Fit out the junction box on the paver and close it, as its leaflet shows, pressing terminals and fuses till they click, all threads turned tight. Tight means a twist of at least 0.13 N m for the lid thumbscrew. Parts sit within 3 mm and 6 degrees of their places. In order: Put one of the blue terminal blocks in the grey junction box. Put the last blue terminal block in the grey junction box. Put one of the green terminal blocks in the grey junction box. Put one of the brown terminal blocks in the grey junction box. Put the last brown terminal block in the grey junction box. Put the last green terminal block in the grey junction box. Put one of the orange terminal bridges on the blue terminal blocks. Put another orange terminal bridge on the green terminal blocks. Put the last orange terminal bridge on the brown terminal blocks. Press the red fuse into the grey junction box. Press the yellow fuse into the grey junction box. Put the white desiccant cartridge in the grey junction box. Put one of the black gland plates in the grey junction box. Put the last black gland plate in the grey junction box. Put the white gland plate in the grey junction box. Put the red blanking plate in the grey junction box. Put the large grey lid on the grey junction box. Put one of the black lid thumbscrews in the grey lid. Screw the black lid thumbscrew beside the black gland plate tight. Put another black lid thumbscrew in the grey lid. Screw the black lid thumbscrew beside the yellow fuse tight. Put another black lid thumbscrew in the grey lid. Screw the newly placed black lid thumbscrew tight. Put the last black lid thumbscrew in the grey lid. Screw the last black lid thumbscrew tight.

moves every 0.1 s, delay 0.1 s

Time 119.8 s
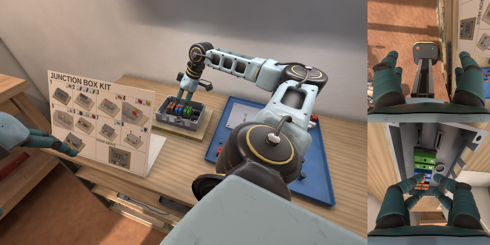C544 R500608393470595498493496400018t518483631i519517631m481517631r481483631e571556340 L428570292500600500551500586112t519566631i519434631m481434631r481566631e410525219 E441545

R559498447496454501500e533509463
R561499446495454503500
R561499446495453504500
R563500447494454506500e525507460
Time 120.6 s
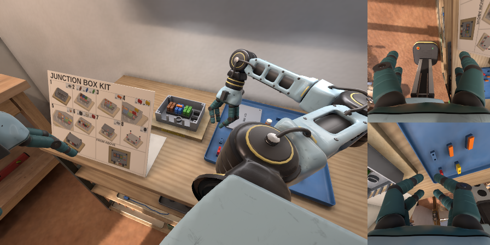C544 R537609362477591464578495437018t518483631i519517631m481517631r481482631e588557316 L428570293500600500551500586112t519566631i519434631m481434631r481566631e410526219 E441545

R536523473495471510500e505481488
R522522484496481507500e501493498
R510516492498489503500
R504510496499495501500
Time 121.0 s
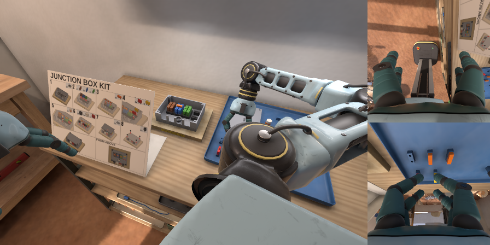C544 R545615356479587455591500458018t518483631i519517631m481517631r481482631e589553313 L428569293500600500551500586112t519566631i519434631m481434631r481566631e410525219 E441545

hold
hold
hold
hold
R501507499
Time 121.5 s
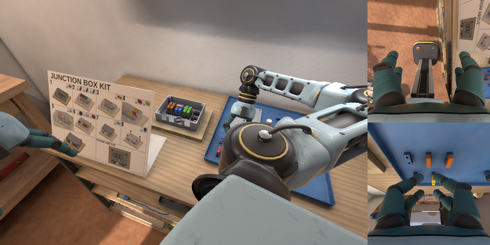C544 R546618355480586454592500461018t518483631i519517631m481517631r481482631e589553313 L428570293500600500551500586112t519566631i519434631m481434631r481566631e410525219 E441545

R501514499
R501520499
R500522499
R500520499501501500500
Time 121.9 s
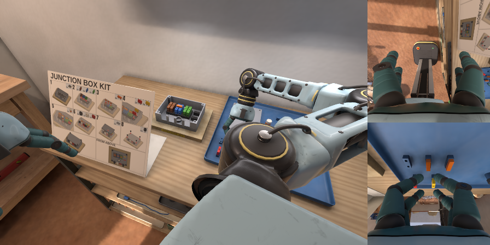C544 R546622355481586453592500461018t518483631i519517631m481517631r481482631e588554315 L428570293500600500551500586112t519566631i519434631m481434631r481566631e410525219 E441545

R500517499
hold
hold
R501502499
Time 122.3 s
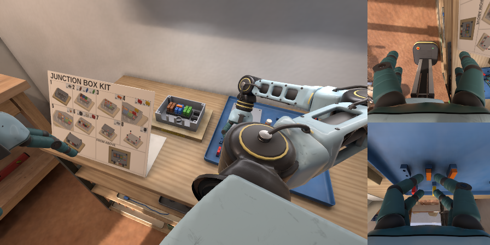C544 R546627355480587454592500460018t518483631i519517631m481517631r481482631e588554315 L428570293500600500551500586112t519566631i519434631m481434631r481566631e410525219 E441545

Rt500505500i500495500m500495500r500504500
hold
R500499499i500495500m500495500
Rt500505500i500495500m500495500r500504500
